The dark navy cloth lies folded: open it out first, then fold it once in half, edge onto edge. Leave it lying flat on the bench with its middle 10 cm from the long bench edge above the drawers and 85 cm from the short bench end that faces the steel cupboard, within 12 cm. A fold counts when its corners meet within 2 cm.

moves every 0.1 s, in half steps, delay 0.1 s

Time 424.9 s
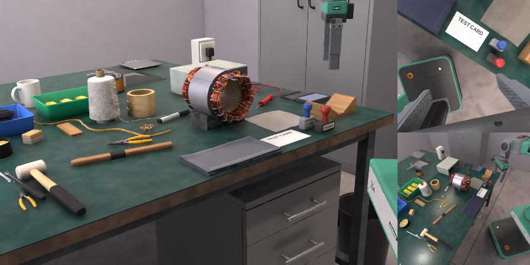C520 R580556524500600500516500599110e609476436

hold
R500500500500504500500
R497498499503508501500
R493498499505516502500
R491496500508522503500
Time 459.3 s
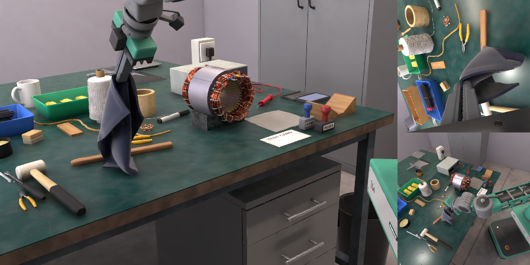C520 R452553494461574555543567439002e564493435

R514528483501500502500
R515524480501500502500
R515526480503500501500
R514526478503500501500
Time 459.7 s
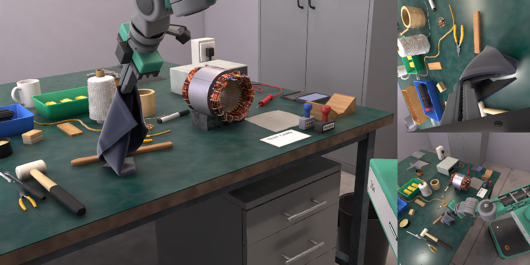C520 R455560490460573556542569441002e568492433

R513528481503500503500
R513528481503500503500
R513528481503500503500
R515528480503500501500
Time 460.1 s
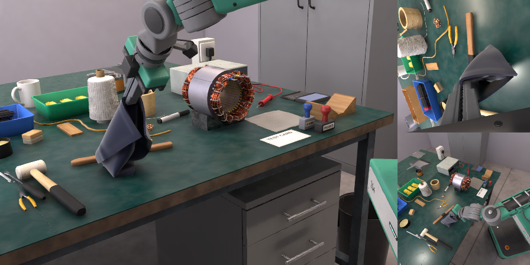C520 R458564486459571558541571442002e570492432

R515526480503500503500
R515526480503500503500
R513524481504500505500
R514524483505500502500
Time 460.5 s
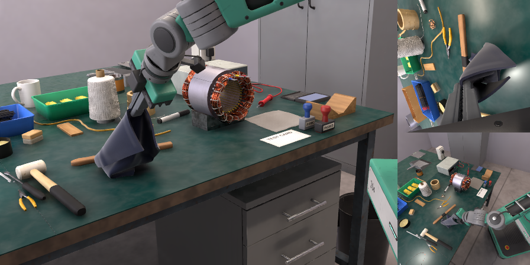C520 R461571481457568559539573444002e572492430

R514524483505500502500
R512520483505500502500
R511518486503500503500
R508514490503500503500
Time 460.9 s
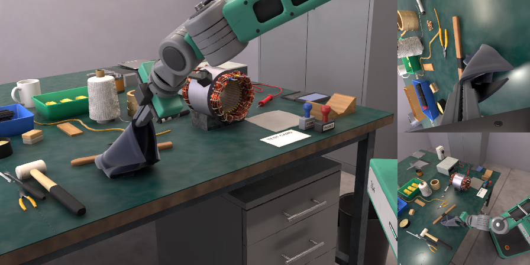C520 R463575478456566562538575447002e573492428

R506510493
R503504497
hold
hold
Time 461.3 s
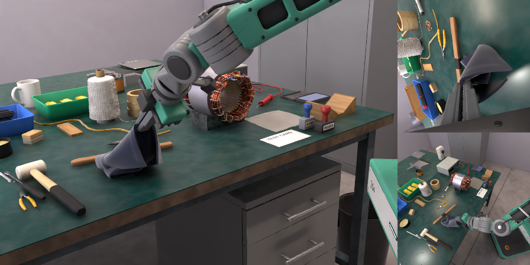C520 R464576477456565562538576447002e573492427

hold
hold
hold
hold
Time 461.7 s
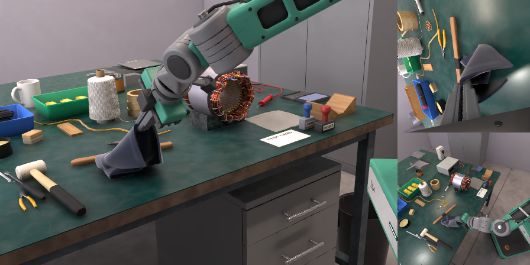C520 R464576477456565562538576447002e573492427

hold
hold
hold
hold
R503502497501500502500
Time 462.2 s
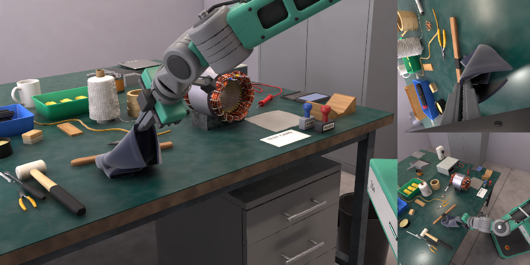C520 R464576477456565562538576447002e573492427

R504504494502500504500
R507506490503500503500
R509510487503500503500
R512516483503500503500
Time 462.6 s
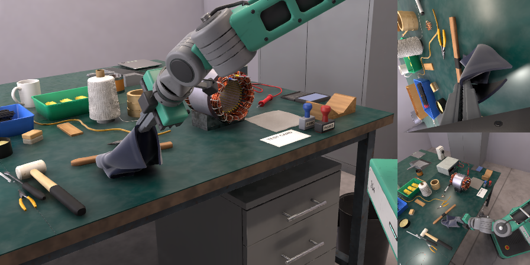C520 R465577476455563563536577448002e574492427

R515516480503500503500
R515516480505500502500
R514516478
R512518479503500503500
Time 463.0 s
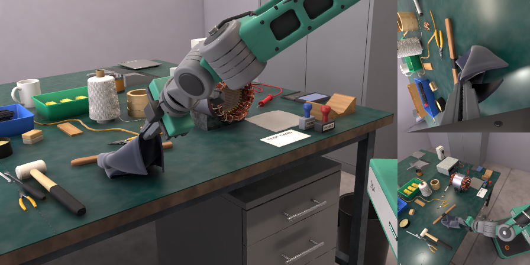C520 R468580472454561564535579450002e575493425

R512518479503500503500
R515518480503500503500
R513516481503500503500
R514516483503500503500
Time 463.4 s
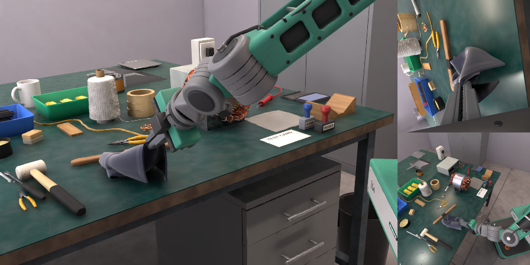C520 R471584468453559566534581452002e575494423

R515518480
R517518479503500501500
R516518477503500503500
R514518478505500502500
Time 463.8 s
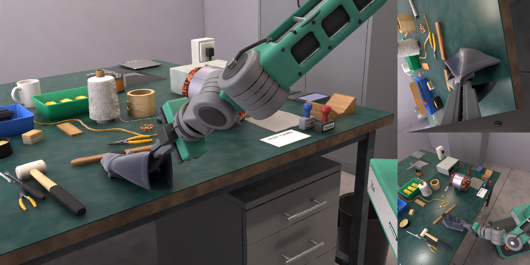C520 R474588463452557567533582454002e575495420

R513518481505500502500
R514518483503502503500
R516518482503500503500
R515516480504500505500
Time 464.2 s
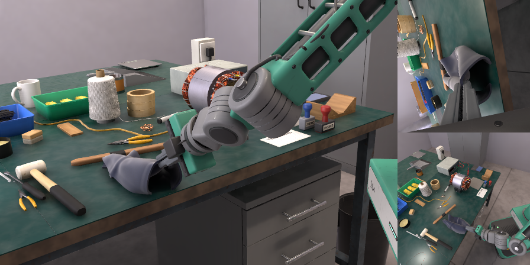C520 R477591459451554568531584456002e575497417

R513516481506500504500
R512514483
R510512484503500503500
R508508490503500503500
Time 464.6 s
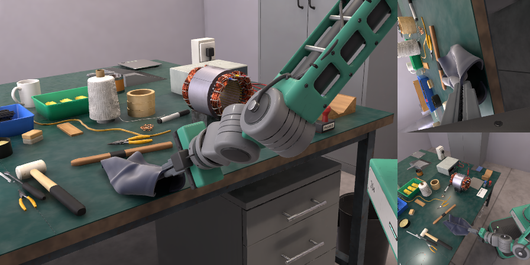C520 R479594455450552570530586458002e574499415

R505508491
hold
hold
hold
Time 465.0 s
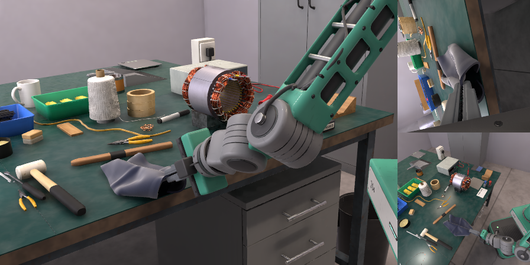C520 R481596454450550570529587459002e573500414

R497492503
R494484507
R490474511497500499500
R486466517497500497500
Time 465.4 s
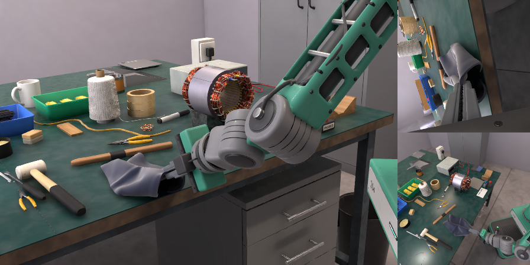C520 R480594454450550570529586459002e574499414

R481458522497500497500
R480450524497500497500
R479448525495500498500
R477448526495500498500
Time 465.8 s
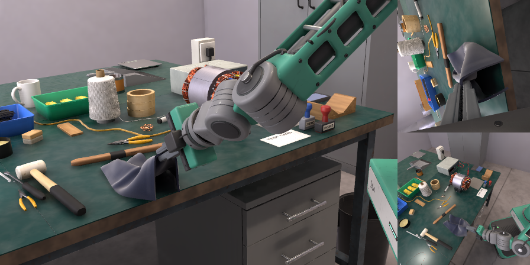C520 R476585459451554569531584456002e576495418

R478448528497500497500
R481450526
R480446527497498499500
R475446527497496499500
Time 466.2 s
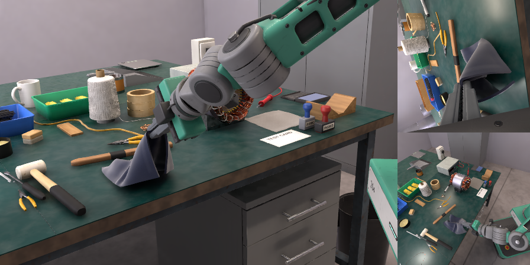C520 R472574464452556567533583454002e579491422

R472446526497492499500
R474450525499490498500
R473448523499490498500
R470448521499488498500
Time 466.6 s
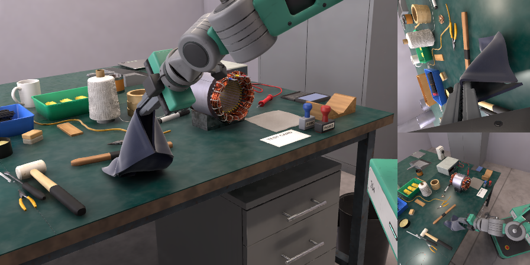C520 R467564470449558564536582455002e581488425

R472448515498486501500
R475448512498484501500
R477446506500480500500
R475446503500476500500
